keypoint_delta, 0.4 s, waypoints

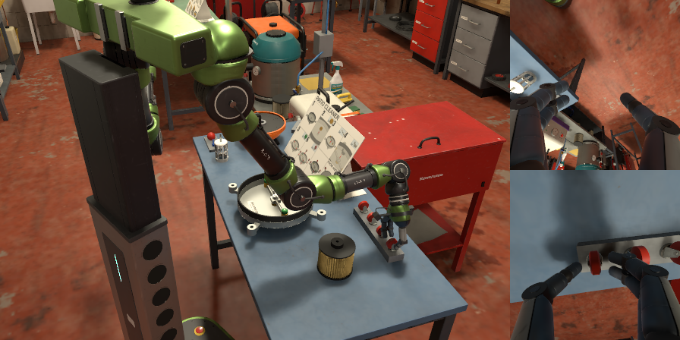R 433 1025 1135, -1 100 5, -25 -5 97, 38, tips 0 -28 145, 12 27 146, -12 27 146. L -484 828 1756, 4 99 15, -92 -2 38, 74, tips 0 46 146, 12 -45 147, -12 -45 146. Base. Camera 1099, -1 55 84, 100 2 0

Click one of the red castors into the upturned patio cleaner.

R500511500501500496499499504t500500500i500500500m500500500 L500500500496500501504500498t500500500i500500500m500500500 B500500500
